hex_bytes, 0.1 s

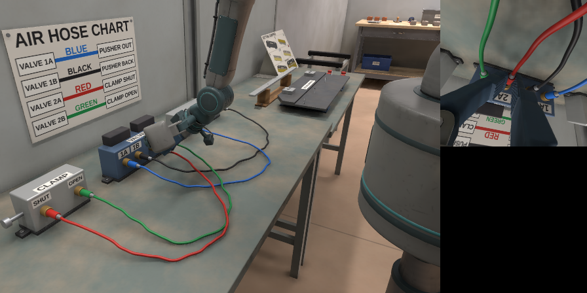R -164 435 879, -62 73 30, -43 0 -90, 12. Base. Camera 1346, 0 44 90, 100 0 0

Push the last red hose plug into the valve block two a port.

7E37FA81A7F78037F5FFF800800800
